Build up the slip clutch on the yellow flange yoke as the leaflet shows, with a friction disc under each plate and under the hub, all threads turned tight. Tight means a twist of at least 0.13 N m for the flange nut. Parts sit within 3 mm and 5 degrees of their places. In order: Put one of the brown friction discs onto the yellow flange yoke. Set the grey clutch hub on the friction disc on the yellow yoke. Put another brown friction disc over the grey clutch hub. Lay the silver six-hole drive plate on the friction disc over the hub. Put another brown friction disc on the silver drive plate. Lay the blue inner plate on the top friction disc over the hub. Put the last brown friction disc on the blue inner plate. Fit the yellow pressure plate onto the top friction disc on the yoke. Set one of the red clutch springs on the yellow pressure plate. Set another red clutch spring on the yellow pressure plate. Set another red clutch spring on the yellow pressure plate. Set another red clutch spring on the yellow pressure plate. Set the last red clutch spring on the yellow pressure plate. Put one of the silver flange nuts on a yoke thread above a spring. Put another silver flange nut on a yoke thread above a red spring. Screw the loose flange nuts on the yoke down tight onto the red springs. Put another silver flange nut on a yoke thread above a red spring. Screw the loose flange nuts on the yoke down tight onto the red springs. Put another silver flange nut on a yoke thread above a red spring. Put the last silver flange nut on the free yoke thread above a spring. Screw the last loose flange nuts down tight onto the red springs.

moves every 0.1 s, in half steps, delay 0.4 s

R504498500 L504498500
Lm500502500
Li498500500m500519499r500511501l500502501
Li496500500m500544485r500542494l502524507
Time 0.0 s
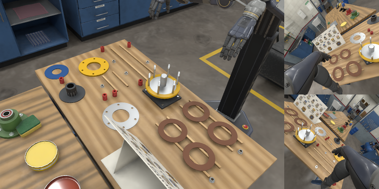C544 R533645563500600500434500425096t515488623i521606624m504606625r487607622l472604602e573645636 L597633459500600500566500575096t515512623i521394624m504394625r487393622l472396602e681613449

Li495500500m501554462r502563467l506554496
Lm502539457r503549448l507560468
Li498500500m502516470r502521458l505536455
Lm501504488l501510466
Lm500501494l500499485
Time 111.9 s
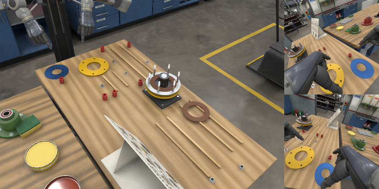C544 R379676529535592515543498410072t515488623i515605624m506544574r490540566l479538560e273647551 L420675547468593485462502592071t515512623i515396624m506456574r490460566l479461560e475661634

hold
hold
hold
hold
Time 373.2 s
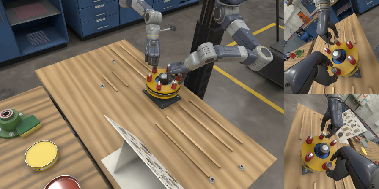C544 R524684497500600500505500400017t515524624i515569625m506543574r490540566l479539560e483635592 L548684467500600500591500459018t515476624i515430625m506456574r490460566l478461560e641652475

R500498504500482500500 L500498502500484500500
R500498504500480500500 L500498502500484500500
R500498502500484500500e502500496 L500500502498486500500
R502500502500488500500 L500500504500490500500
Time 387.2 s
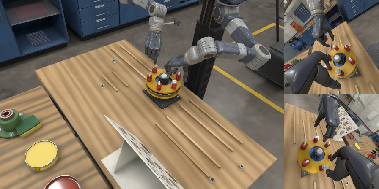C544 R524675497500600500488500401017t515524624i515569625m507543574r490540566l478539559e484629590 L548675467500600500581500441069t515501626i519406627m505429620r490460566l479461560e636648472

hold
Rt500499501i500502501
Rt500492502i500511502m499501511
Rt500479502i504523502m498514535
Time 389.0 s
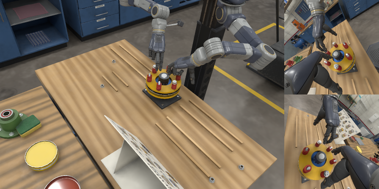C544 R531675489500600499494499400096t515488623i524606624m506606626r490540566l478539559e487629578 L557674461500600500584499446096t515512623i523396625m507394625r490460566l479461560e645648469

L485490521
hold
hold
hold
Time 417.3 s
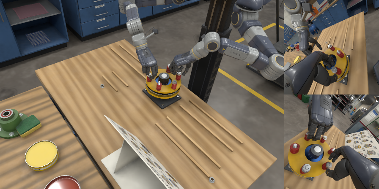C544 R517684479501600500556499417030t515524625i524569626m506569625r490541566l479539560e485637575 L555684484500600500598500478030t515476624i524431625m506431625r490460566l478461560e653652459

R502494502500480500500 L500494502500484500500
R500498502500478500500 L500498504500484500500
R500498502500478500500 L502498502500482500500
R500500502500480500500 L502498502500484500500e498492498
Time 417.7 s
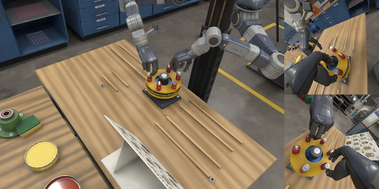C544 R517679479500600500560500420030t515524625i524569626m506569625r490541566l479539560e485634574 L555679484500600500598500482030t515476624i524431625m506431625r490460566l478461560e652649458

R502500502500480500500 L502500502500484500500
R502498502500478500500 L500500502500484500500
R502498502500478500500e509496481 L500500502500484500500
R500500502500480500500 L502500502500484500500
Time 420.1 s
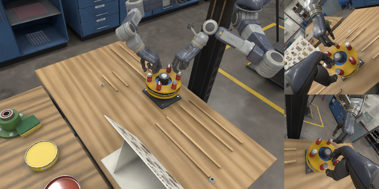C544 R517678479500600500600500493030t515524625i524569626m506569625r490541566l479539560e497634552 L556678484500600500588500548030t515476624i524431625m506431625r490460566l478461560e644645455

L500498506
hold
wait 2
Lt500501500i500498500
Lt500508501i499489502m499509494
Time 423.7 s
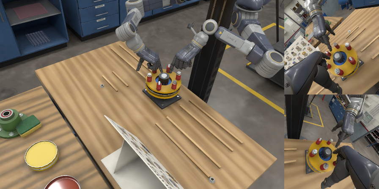C544 R517678479500600500600500493069t515490624i515605624m506544575r490541566l479539560e497634553 L556678484500600500588500548069t515510623i515396624m506456574r490460566l478461560e643645455

Rt500512500i500489500 Lt500489500i500512500
Rt500510500i500489500 Lt500491500i500510500
Rt500508500i500488500 Lt500491500i500506500
Rt500502499i500496499m500500499 Lt500499499i500505499
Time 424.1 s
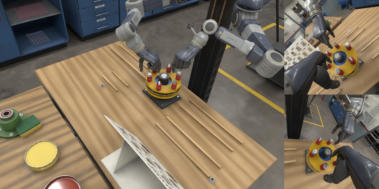C544 R517678479500600500600500493042t515508625i515588626m506544575r490541566l479539560e497634553 L556678484500600500588500548042t515493625i515416626m506456574r490460566l478461560e643645455

Rt501516496i501483496m500500497r500500498l500500498 Lt502487497i502517496m500500498r500500498l501499498
Rt500501499i500497499m501500500r499500500l501500500 Lt501499500i500502500m501500500r500501500l501500500
Rt501511497i501487497m500500499r500500499l500500499 Lt501489498i501509498m500500499r500500498l500500499
Rt500494502i500505502m500500502r500500501l500500501 Lt500503501i499492501m500500501r500500501l500500501
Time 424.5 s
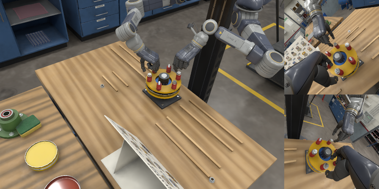C544 R517678479500600500600500493024t515520625i515576626m506543575r490541566l479539560e497634553 L556678484500600500588500548024t515481625i515428626m506456574r490460566l478461560e643645455

Rt501505500i501496500m500500499r500500499l500500499 Lt499503501l500500501
Rt499493502i499507502m500500501r500500501l500500501
Li499497501
hold
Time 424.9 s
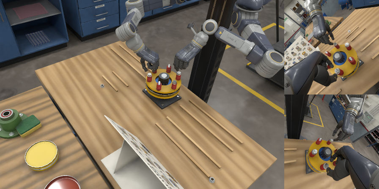C544 R517678479500600500600500493009t515529623i516564624m507543573r490540565l479539559e497634553 L556678484500600500588500548011t516473623i516437624m507457573r490460565l479461559e643645455

Rt500498500
hold
hold
hold
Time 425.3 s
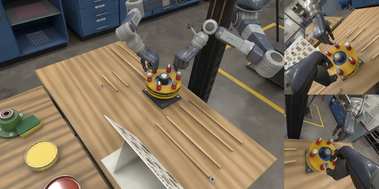C544 R517678479500600500600500493014t515526624i515567625m506543574r490540566l478539560e497634553 L556678484500600500588500548017t515475624i515431625m506457574r490460566l479461560e643645455

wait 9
R500506502 L500506502
R500514502 L500514502
R502518504 L500518502
R502520504 L500520502
R500520504 L502520502
R500516504 L502516502
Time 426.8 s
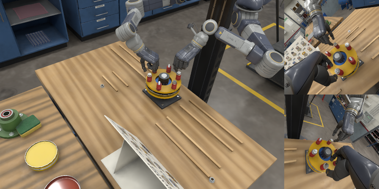C544 R517679479500600500600500493016t515524624i515569625m506543574r490540566l478539560e497634553 L555679484500600500588500548018t515476624i515430626m506457574r490460566l479461560e644646455

R500510504 L500510504
hold
R502498502
hold
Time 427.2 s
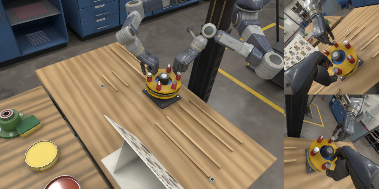C544 R517683479500600500600500493016t515524624i515569625m506543574r490540566l478539560e497637553 L556683484500600501588500548018t515476624i515430626m506457574r490460566l479461560e645649456

L502498502
hold
hold
hold
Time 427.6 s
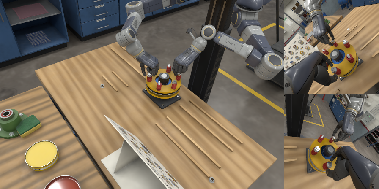C544 R517685479500600500600500493016t515524624i515569625m506543574r490540566l478539560e497638553 L555685484500600500588500548018t515476624i515430626m506457574r490460566l479461560e645649456

R500498504
R498498506
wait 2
R502498504
hold
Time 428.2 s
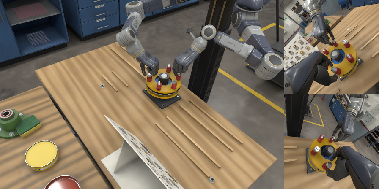C544 R517684479500600500600500493016t515524624i515569625m506543574r490540566l478539560e497638553 L556684484500600500588500548018t515476624i515430626m506457574r490460566l479461560e645649456

Rt500505500i500495500 Lt500494500i500506500
hold
Ri500495500 Lt500494500i500506500
Rt500504500i500495500 Lt500495500i501506500
Ri500495500 Lt500496500i500501500
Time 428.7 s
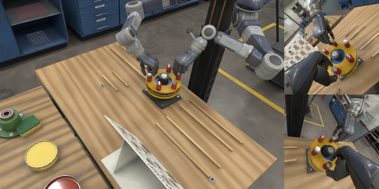C544 R517684480500600500600500493016t515525624i515569625m506543574r490540566l478539560e496638553 L556684484500600500588500548017t515476624i515430626m506457574r490460566l479461560e645649456

Rt500503500i500499500 Lt500495500
Rt500504500 Lt500495500
Rt500503499i501494498 Lt500496498i501507498
Rt501506498i502489497m500500499r500500499l501500499 Lt502482493i504523492m500500498r500500498l500500498
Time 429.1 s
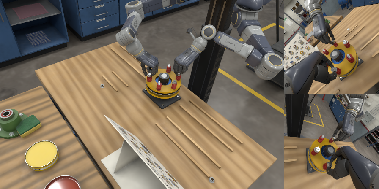C544 R517684480500600500600500493007t515531624i515563626m506543574r490540566l478539560e496638553 L556684484500600500588500548007t515468625i515437626m506457574r490460566l479461560e645649456

Rm500500498r500500498l501500498 Lt504469485i507535484m500500497r500500497
R500500504t501507498i502490497m500500497r500500497 Lt505463481i508539479m500500497r500500497l501500497
Rt500508498i501489497l500500498 Lt505464480m500500497r500500497
Rt500510497i501488496m500500498r500500498l500501498 Lt505463480m500500497r500500497l501499497
Rt501511497i502487496m500500498 Lm500500497r500500497
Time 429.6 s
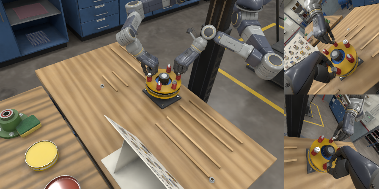C544 R517684480500600500600500493004t515533624i516561625m506543574r490540566l479539560e496638553 L556684484500600500588500548003t515465624i516438626m506456574r490460566l479461559e645649456

Lt505464481m500500497r500500497l500500498
Rt502513496i503485495r500501499l500500499 Lm500500497r500500497l500500498
Rt502514495i503484494m500500499
Rt502515495i502483494r500501499 Lm500500497r500499498l500499498
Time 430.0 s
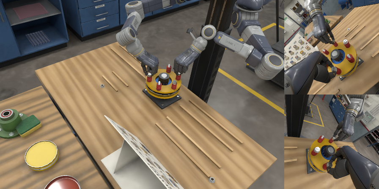C544 R517684480500600500600500493004t515533624i516560625m507544571r490540563l479540557e496638553 L556684484499600500588500548001t515464624i515439625m506456569r490460561l479460555e645649456

Rt502516495i502481493m500500499
hold
Rt502518494i503480492m500500499r500500499l500500499 Lm500499498r499499499l500499499
Rt503519493i504479492m500500499
Rt503520493i504478491m500500499r500500499
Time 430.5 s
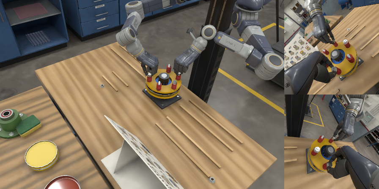C544 R517684480500600500600500493003t515534624i517560626m507544569r490541561l479540555e496638553 L556684484499600500588500548002t515464624i515439625m507456565r490460558l479460552e645649456

Rt503521492i504477490m500500499 Lr500499499
Rt503522491i504475489r499500499l500501499
hold
Rt503524490i500473487m500500499
Rt504525490r500501499
R500500500500500502500t505526489i504472487m500501499l501500499
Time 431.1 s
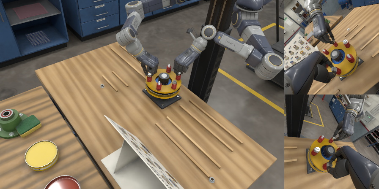C544 R517684480500600500600500493003t515534624i518560626m507544568r490541560l478540555e496638553 L556684484499600500588500548002t515464624i515439625m507455562r490458556l478458551e645649456

Rt506527488i505471486m500501499
Rt506528488i505470486r500500499
Rt506529487i505469485m500500499
Rt507530486i506468484r500500499
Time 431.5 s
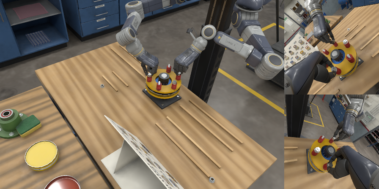C544 R517684480500600500600500493003t514534624i516560625m507544567r490542559l478541554e496638553 L556684484500600500588500548002t515464624i515439625m507455562r490458556l478458551e645649456

hold
Rt507532485i506467483m500500499l500500499
Rt507533484i507466482r500501499
Rt507534483i507465481m500500499l500501499
Rt507535482i507464480r500501499
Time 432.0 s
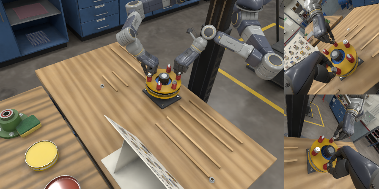C544 R517684480500600501600500493003t515534624i516560626m507545565r490542558l479541553e497637553 L556684484499600500588500548002t515464624i515439625m507455562r490458556l478458551e645649456

hold
R500500502t508536481i508463478m500500499r500500499
hold
R500500502500502500500 L500498502500502498500
R500498502500512500500e493496510 L500498502500512498500e512490497
R500498502500526500500 L500498502500524500500
R500498504498532500500 L500498502498530500500
R500498504498532500500 L500498502500532500500
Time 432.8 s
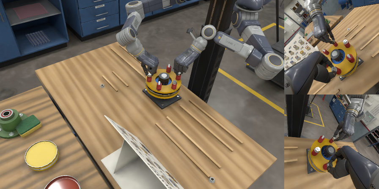C544 R517684480500600500600500493002t515534624i516559625m507545563r490543556l478542551e497637553 L556684484499600500588500548002t515464624i515439625m507455562r490458556l478458551e645649456

R500498502500534500500 L500500502500532500500
R500498502500534502500 L498500502500532500500
R500500502498534502500t513536481l500500499e482500531 L498498504500532500500t500464481r500499500e514492501
R500500502498534500500 L498498504502532500500
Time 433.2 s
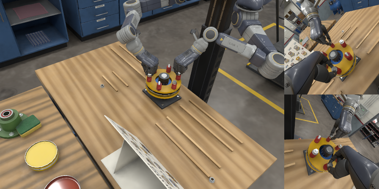C544 R517684480500600501597500476002t512534623i516559625m507545563r490543556l478542551e493638558 L556684484500600500595500531002t518464624i515439625m507455562r490458556l478458551e649648457

R500498502498534500500 L498500504502534500500
R500498502500534502500t516537480i507464479 L498500506500534500500t496465481i508538479
R498498500500534502500 L498498506500532500500
R498498500498532502500t519537480e489490523 L499498508502532500500
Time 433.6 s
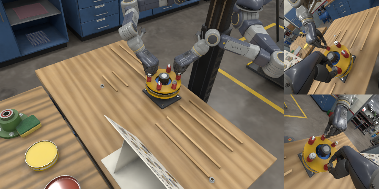C544 R517684481500600501588500453002t509534623i517559625m507545563r490543556l478542551e489639565 L556684483500600499600500507002t521464624i515439625m507455562r490457556l478458551e653647457

R498498500498522502500 L499500508502522500500t493465481
hold
Rt521538479
L499498508500502500500t492465481i508538478
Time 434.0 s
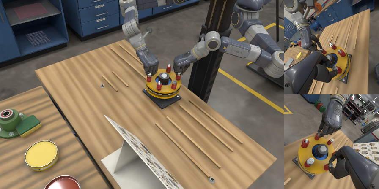C544 R518684481501600501574500433002t507535623i518558625m507545563r490543556l478542551e487640571 L555684483500600500599500483001t523463624i515439625m507455562r490457556l478458551e654647458

Rt522538479
Lt491465481
hold
Rt499530483i507463478
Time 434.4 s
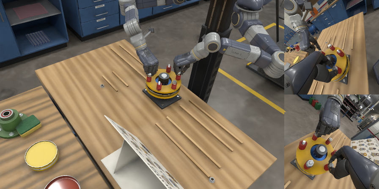C544 R518684481501600501570500429002t507534623i518558625m507545563r490543556l478542551e486639573 L555684483500600500597500477001t523463624i515439625m507455562r490457556l478458551e654648458

Rt491507497i506471482
Rt491503500i506475485 Lt491466481i508540477
Ri506475484
R482504507t491505498
